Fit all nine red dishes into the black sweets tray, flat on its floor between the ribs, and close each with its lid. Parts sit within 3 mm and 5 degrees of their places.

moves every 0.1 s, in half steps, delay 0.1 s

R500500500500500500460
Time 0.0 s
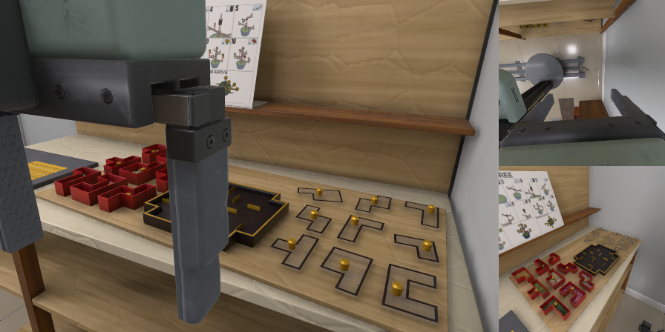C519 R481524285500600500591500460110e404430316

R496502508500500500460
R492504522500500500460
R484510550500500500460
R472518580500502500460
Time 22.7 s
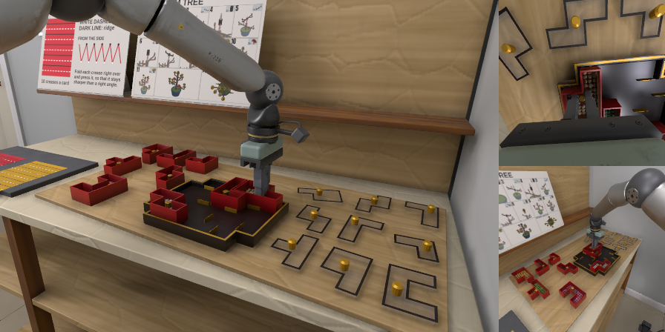C519 R507575417500600500451500413012e436476377

hold
hold
R500492500
R500480500
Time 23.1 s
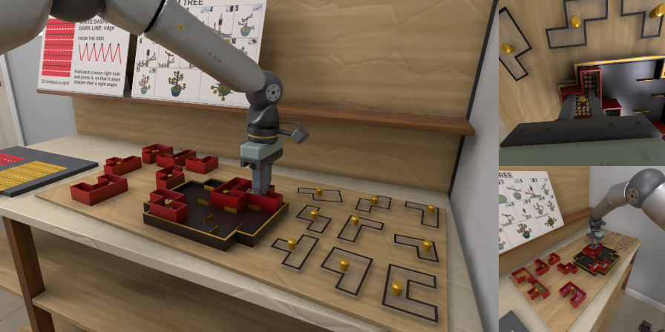C519 R507575417500600500451500413024e436476377

R497464505500494500500
R489452515499484498500
R474454534499468498500
R457470558499450496500
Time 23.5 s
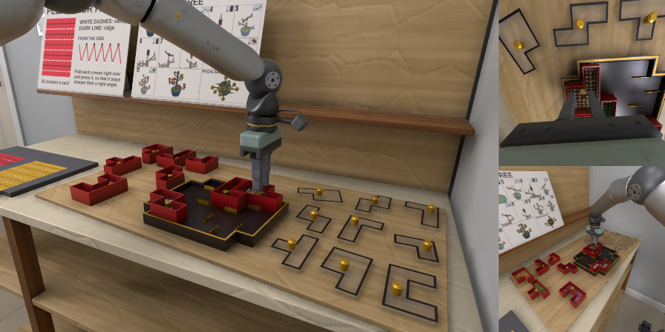C519 R506568418501600500456500410024e434473377

R443490575499438496500
R432498587499434496500
R430500594501434494500
R428500595501434494500
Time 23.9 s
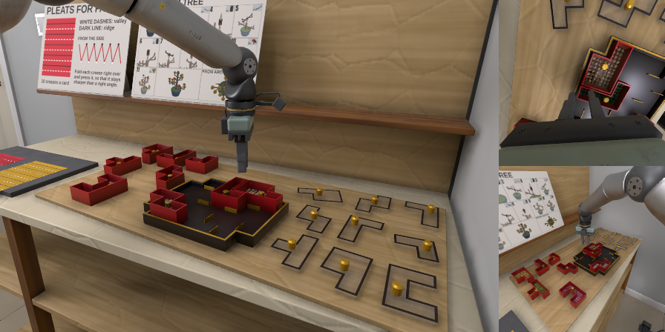C519 R495564434504600500498500400024e428470380

R428502595501432494500
R428508595502432496500
R430512594503432497500
R433514591505434496500
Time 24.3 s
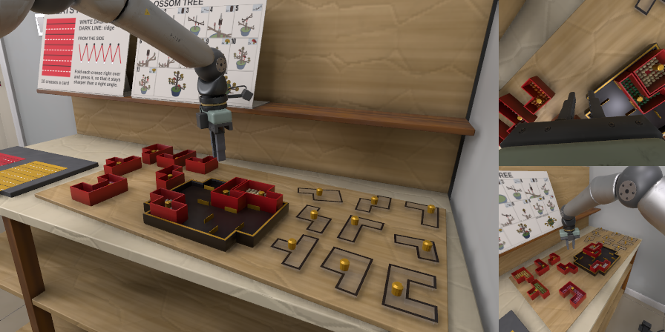C519 R479564455507600504548500412024e422473387

R440516581505438496500
R451516566505444496500
R467514542503460497500
R484508521502478499500
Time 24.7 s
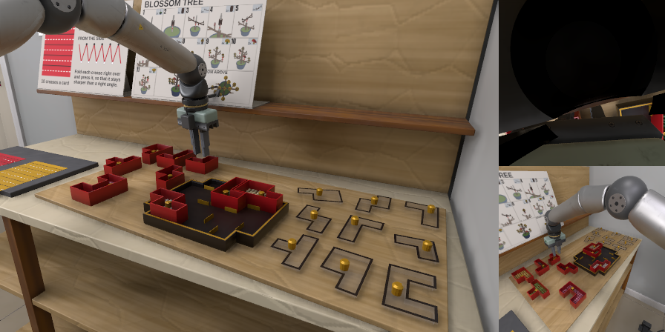C519 R466568472506599510583500444024e419480392

R494504508
hold
R500500500
hold
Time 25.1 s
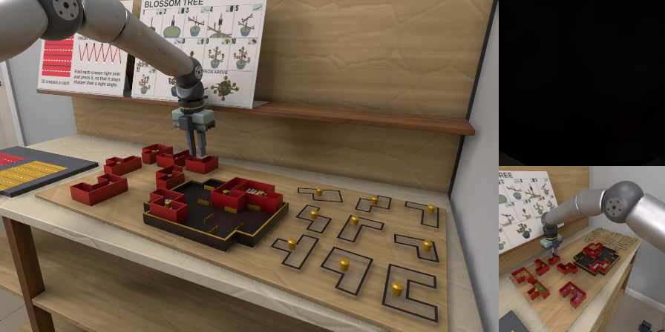C519 R463569475506599511588500452024e419482393

hold
hold
R500512500
R500526500
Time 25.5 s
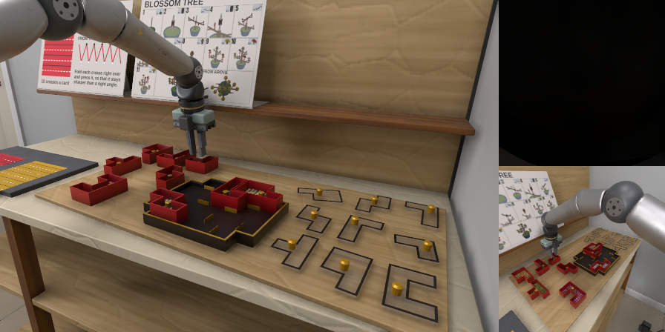C519 R464569475506599511588500452024e419482393

R501532502497500503500
R500530500495500504500
R500524500495500504500
R500516500494500502500
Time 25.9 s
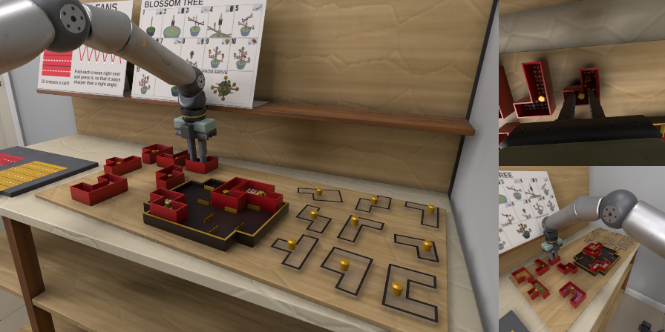C519 R464576475504600509588501452024e420487395

R500508500
R500506500498500501476
R500500500
hold
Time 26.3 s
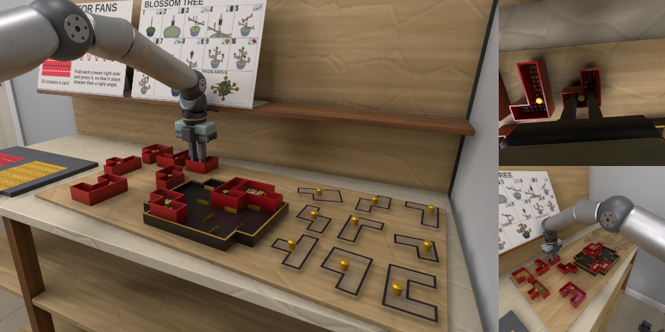C519 R464577475503600506588500452012e421490396

hold
R500498500
R498490494
R497480487500502500500
R499476477500510500500
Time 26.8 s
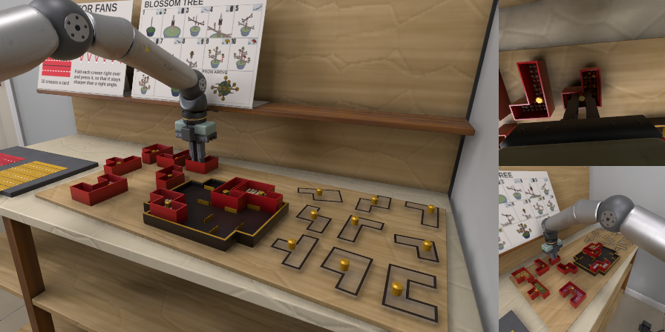C519 R463577475503600506588500452012e421489396

R502476465500522500500
R508464437500542500500
R513452409500556500500
R517446388498564501500
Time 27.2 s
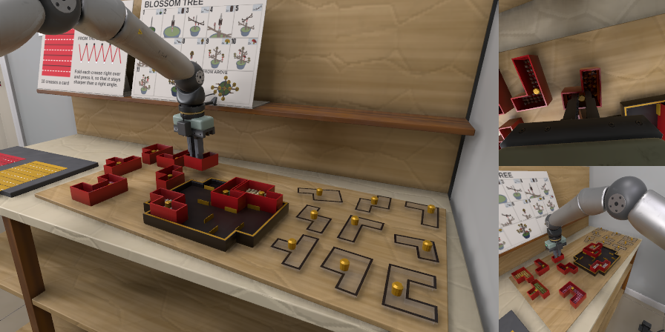C519 R464571466504600506578501437012e419477391

R516448375498568501500
R520460370498568501500
R520474370497566500500
R518492371497566500500
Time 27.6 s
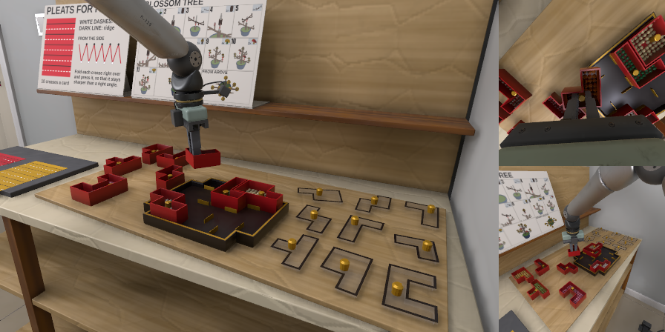C519 R468560440506600504538501407012e413457377

R518502371498568501500
R520512373498568501500
R517516380498566501500
R512516402500558500500
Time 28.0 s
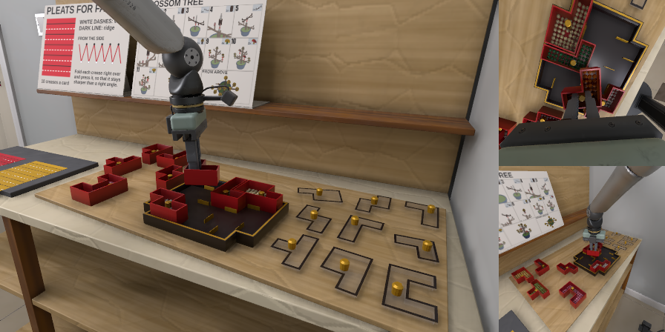C519 R472560411507600499487500401012e410448368

R510516424499550498500
R507514455497532500500
R503508482498512501500
R502504496500502500500
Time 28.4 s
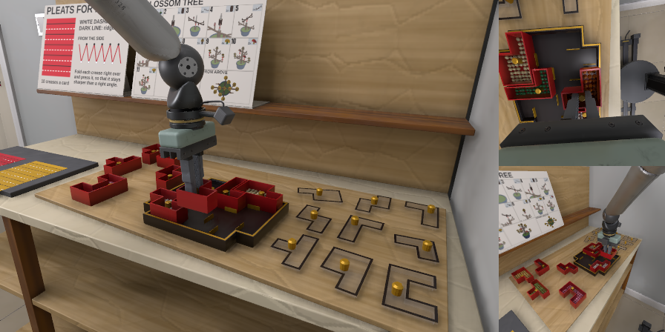C519 R474563395506600497452500412012e410446365

hold
R500500500500500500500
hold
hold
hold
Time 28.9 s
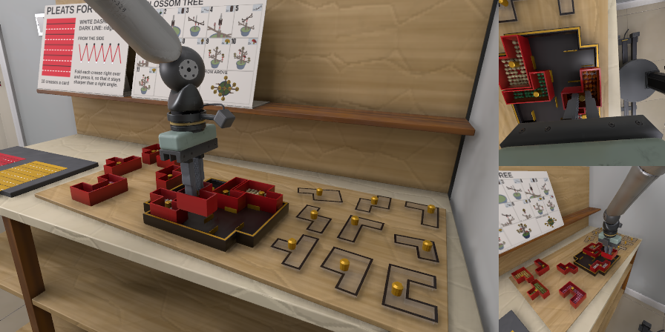C519 R474564394506600497451500413012e410446365

R498512501
R498526501
R500534500
R500532500
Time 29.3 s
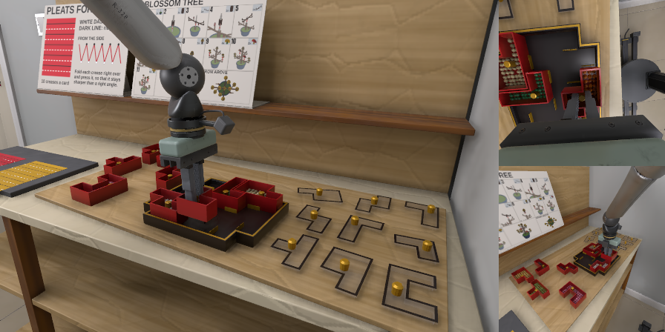C519 R474568394506600497451500413012e411447366

R500528500
R500522500
R500516500
R500510500
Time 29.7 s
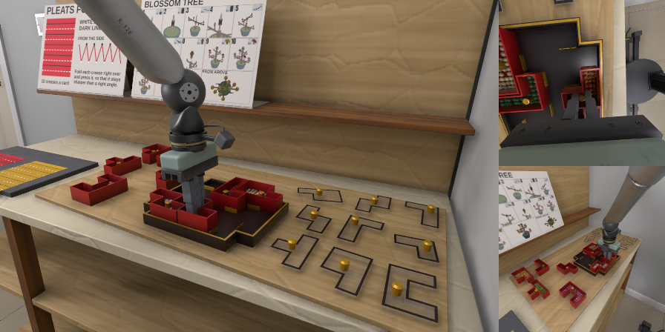C519 R474574394506600497451500413012e414450368

R500504500
hold
R500502500500502500500
hold
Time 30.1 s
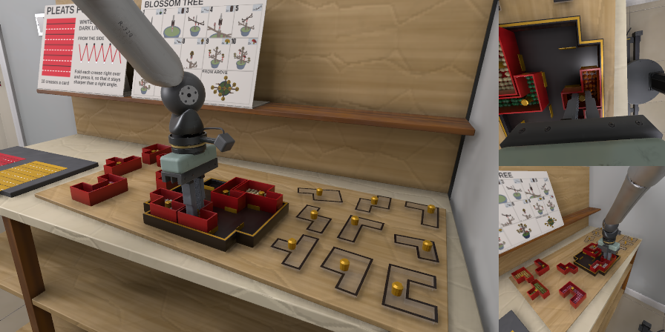C519 R474574394506600497451500413012e414450369

R500500500500500500500
R500502500500500500514
R500502500500500500512
hold
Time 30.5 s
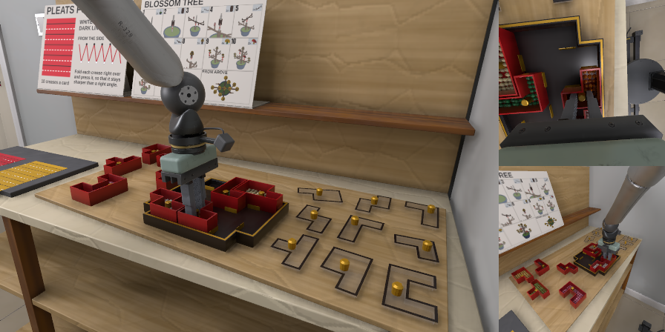C519 R474574394506600497451500413026e414450369

hold
R500496500
R500486500
R500474500
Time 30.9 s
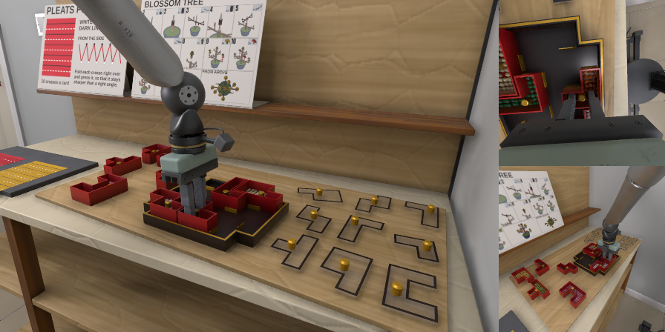C519 R474574394506600497451500413024e414450369

R500458503500496500500
R495450509500490500500
R484464531500468500500
R473484558500444503500
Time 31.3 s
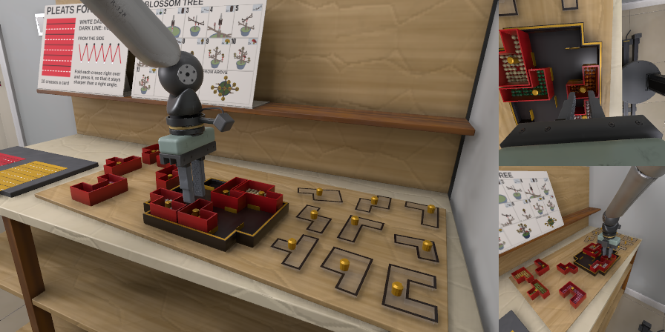C519 R473565396506600497457500410024e411447366

R461494589501426504500
R451498607501416504500
R444504618500412503500
R444508621498412504500
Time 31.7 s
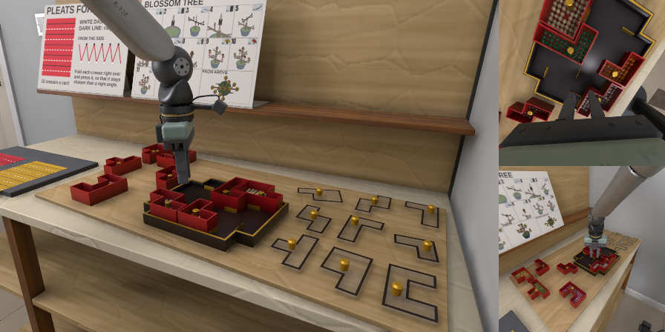C519 R464564416504600501513500401024e410447367

R444512618498412504500
R448516613498414504500
R454518595498422504500
R466518572498434501500
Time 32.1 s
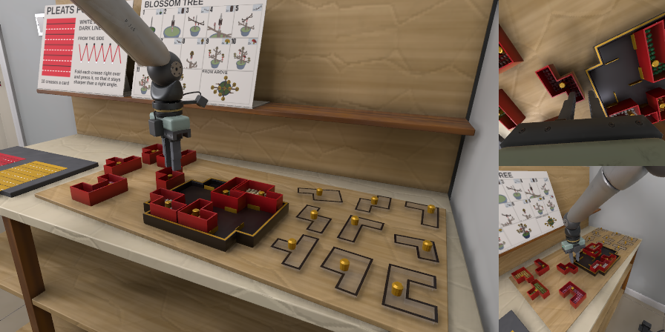C519 R452567441501600500572500430024e412456377

R482512541500458500500
R493506516501482502500
R500502503
hold
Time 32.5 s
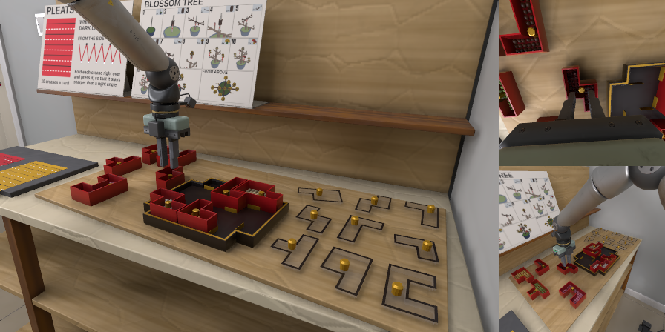C519 R449569449500600500588500452024e413461382

hold
R500500500
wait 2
R500514500
R500526500
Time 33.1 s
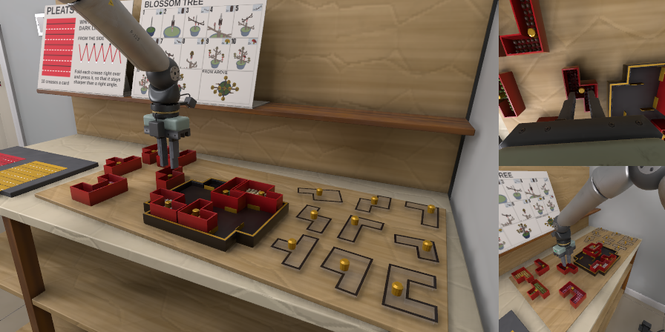C519 R449569449500600500587500451024e414461382

R500532500
R500530500
R500524500
R500516500
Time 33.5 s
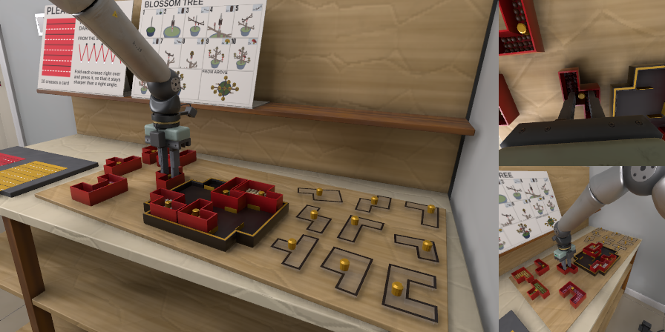C519 R449576449500600500587500451024e415464384

R499510498
R500504500499500498476
hold
R500500500
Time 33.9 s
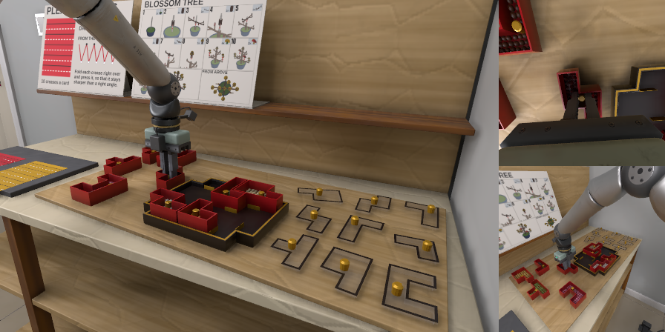C519 R449578449500600500587500451012e415465384

hold
R502498499
R502486499
R505470493
R518448472
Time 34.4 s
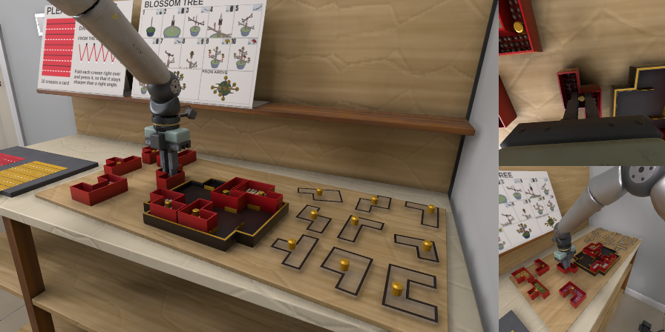C519 R449575449500600500587500451012e414465384

R533432449
R550436425
R561452411
R568474400
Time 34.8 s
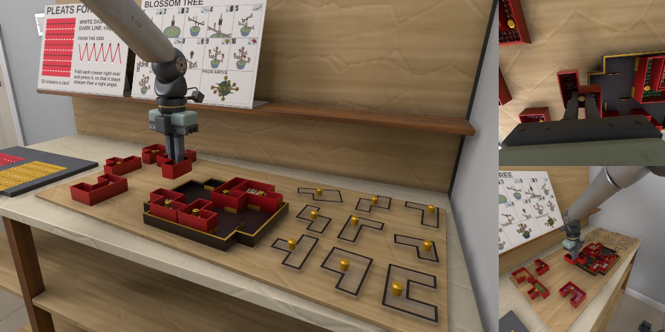C519 R458563436501600500587499451012e415455375

R568492397
R570500396
R570502399
R568508400
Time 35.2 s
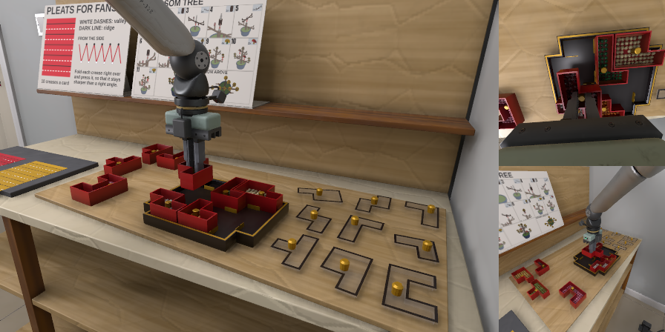C519 R473561413500600500587500451012e421449362

R566510404
R556510420
R539510440500502500500
R522508467
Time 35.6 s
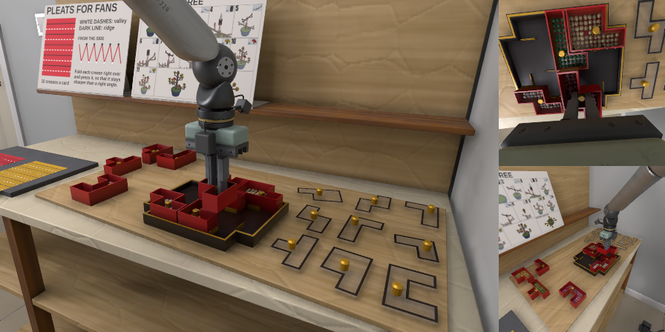C519 R486563394500600500587500451012e427448354

R511504485
R503502497
hold
hold
hold
